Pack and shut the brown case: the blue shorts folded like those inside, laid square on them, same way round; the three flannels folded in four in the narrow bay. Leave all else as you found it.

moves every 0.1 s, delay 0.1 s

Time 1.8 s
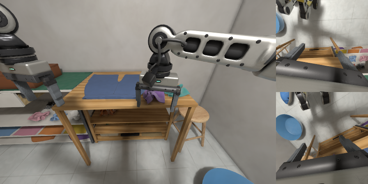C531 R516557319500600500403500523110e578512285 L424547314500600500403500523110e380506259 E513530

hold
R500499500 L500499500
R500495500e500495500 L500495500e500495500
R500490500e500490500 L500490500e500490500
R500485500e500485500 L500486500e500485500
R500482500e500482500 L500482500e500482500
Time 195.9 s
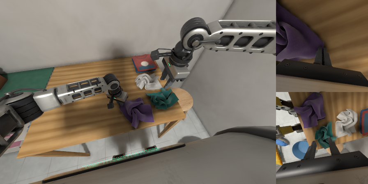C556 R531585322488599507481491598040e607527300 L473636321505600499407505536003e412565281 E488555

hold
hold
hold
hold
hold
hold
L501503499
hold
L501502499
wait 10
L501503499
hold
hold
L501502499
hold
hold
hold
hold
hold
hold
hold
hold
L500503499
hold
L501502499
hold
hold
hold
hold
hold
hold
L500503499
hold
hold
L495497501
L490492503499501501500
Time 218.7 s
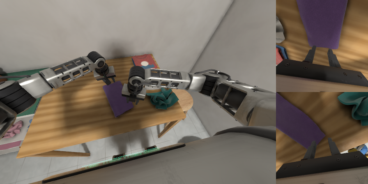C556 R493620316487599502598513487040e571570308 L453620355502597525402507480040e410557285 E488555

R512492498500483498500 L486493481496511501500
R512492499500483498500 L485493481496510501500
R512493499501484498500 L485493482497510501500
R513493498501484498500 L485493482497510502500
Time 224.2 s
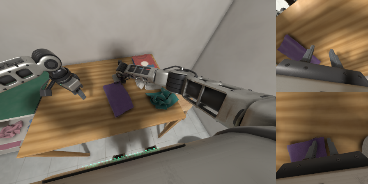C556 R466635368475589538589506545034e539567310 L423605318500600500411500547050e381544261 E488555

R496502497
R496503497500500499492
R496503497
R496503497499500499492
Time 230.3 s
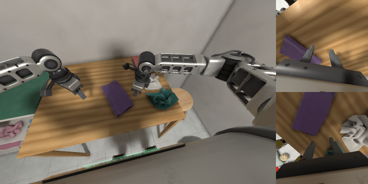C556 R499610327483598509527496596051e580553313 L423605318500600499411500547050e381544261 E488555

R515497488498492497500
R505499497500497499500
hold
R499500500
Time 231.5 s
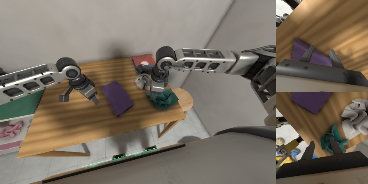C556 R520603320493600503513498599051e595547307 L441612315500600499420500560053e388549268 E488555

R527491496499500496500 L534514493500509500500
R527491497499500496500 L533513494501509500500e518508516
R525492497499501497500 L533513495501509500500
R515495498499500498500 L532513497501507501500
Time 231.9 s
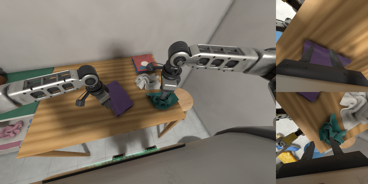C556 R532599318499600501513499599051e603543301 L456618312499600500430500571053e395553275 E488555

L530514499502506502500
L530514499503505502500
L530513500503505502500
L531513500503505502500
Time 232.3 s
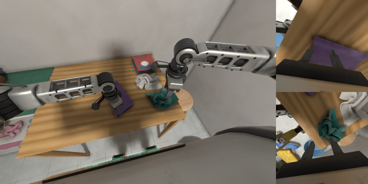C556 R536597318500600500513500599051e606541299 L470624311497600503437496578053e406558281 E488555

L528514500503505502500
L517514500
L505515500
L500516500
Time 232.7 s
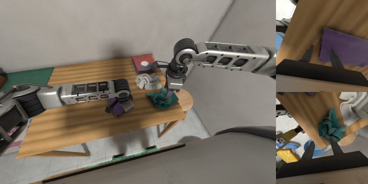C556 R536597318500600500513500599051e606541299 L481630311494600507442491581053e417563285 E488555

L500514500
L500509500
L500503500
hold
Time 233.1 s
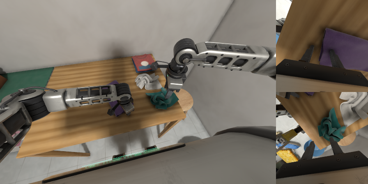C556 R536597318500600500513500599051e606541299 L481636311494600507442491581053e418565284 E488555

hold
hold
hold
L500502500
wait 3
L499502500500501500490
L498502502
R500500500 L497501503499500500489
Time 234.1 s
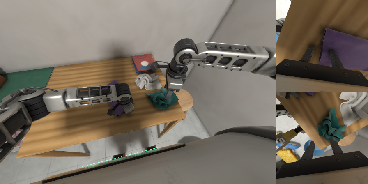C556 R536597318500600500513500599051e606541299 L481636311494600508443490581043e418565284 E488555

L497501504
L497502504499500500490
L496502504
L496502504500500499490
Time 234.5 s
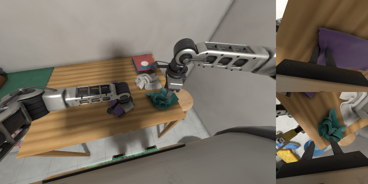C556 R536597318500600500513500599051e606541299 L480636313494600507443491581022e418565284 E488555

L496502504
L497502503500500500494
L497502502500499501494
hold
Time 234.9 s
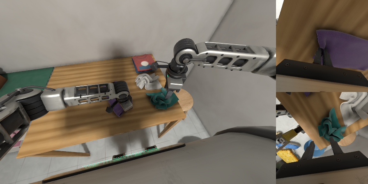C556 R536597318500600500513500599051e606541299 L479636314495600507443491582007e417564284 E488555

L498502500499500500500
hold
hold
hold
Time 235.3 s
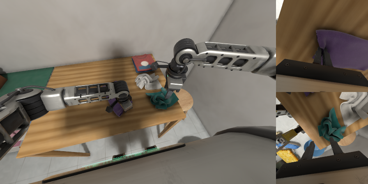C556 R536597318500600500513500599051e606541299 L479636314495600507443491582007e417564284 E488555

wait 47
L498495501
L496487503
L495482506
L495479508499500499500
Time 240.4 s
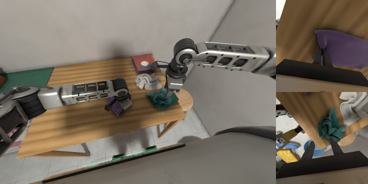C556 R536597317500600500513500599051e606541299 L478633315495600507443491582007e416563284 E488555

L495479508
L494479509
L493482509499500500500
L493486510
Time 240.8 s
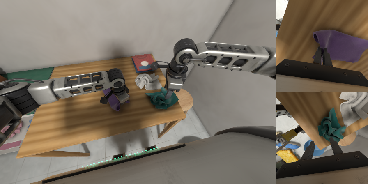C556 R536597317500600500513500599051e606541299 L476624319495600506443493582007e413558286 E488555

L493487510499500499500
L493487510
L493487510499500500500
L493487511499500500500
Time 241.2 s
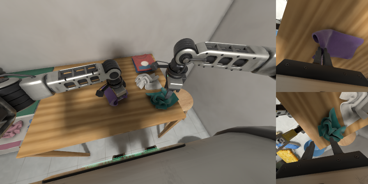C556 R536597318500600500513500599051e606541299 L472617323496600504443494582007e412555286 E488555

L492488513499501499500
L489490516499501499500
L488491517498500499500
L489491516498500499500
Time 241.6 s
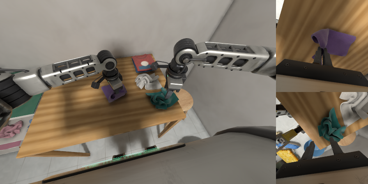C556 R536597317500600500513500599051e606541299 L468612330498600502443497582007e411552287 E488555

L494494509
hold
hold
hold
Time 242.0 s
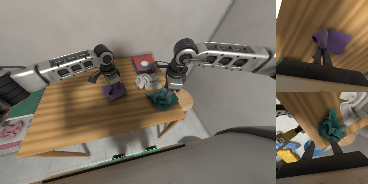C556 R536597317500600500513500599051e606541299 L466610333498600501443498582007e411550288 E488555

hold
hold
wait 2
L495502507499501499500e500497501
L491504513498501498500e501497501
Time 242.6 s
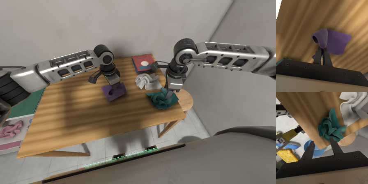C556 R536597317500600500513500599051e606541299 L466610333499600501444498583007e411550288 E488555

L489505514498501498500
L489505514498501499500
L489505514498501499500
L490505514498502499500
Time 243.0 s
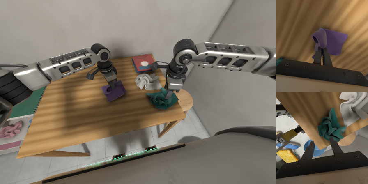C556 R536598318500600500513500599051e606542299 L461612340501600498445502583007e412550288 E488555

L491508513499501499500
L492511512499500499500
L491513511
L492513511499500499500
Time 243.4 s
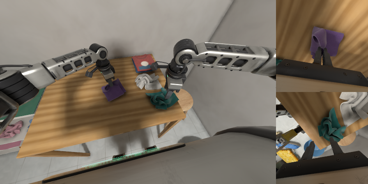C556 R536598317500600500513500599051e606542299 L457616345502600495446505584007e415551289 E488555

L492513511
L492513511
L494513509499500500500
L495513507
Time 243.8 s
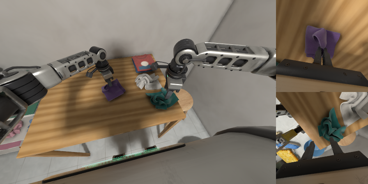C556 R536598317500600500513500599051e606542299 L453622350503600494446507584007e419553290 E488555

L496514506500500499500
L495514506500500499500
L495513507
L496512506
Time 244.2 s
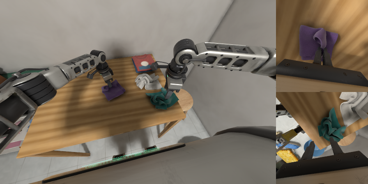C556 R536598317500600500513500599051e606542299 L452628353504600493446508584007e424555291 E488555

L498508504500500500500
hold
L500500500
hold
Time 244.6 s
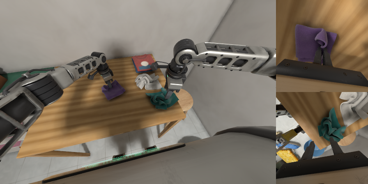C556 R536598317500600500513500599051e606542299 L451631354504600493446509584007e428556292 E488555

hold
hold
L499500500500500500511
L498500502501500501500
L497500504503500502517
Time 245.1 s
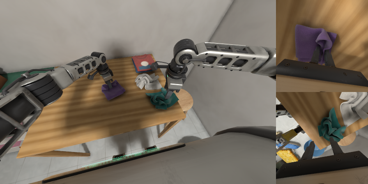C556 R536598317500600500513500599051e606542299 L450631354504600493446508584017e428556292 E488555

L496499506506500504500
L494499508508500505500
L492500513511500507500
L490500517513500508500
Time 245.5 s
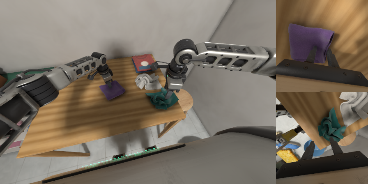C556 R536598317500600500513500599051e606542299 L448631358497600503446496584034e425556291 E488555

L489498517514500509500
L490495515513500508504e491494500
L494488509508500505500
L498480503
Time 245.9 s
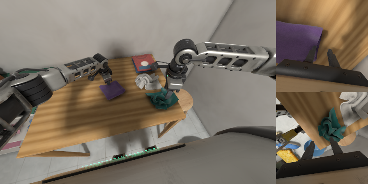C556 R536598317500600500513500599051e606542299 L444630364486597521448475581038e422555291 E488555

L500476500
L499476498499500500504
L494483491498500499500
L489490483497500498500
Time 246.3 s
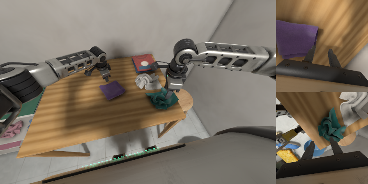C556 R536598317500600500513500599051e606542299 L443619364485596523448473581042e418550291 E488555

L487493479497500497500
L487493479496500498505
L487494479496500498500
L487494479496500498500
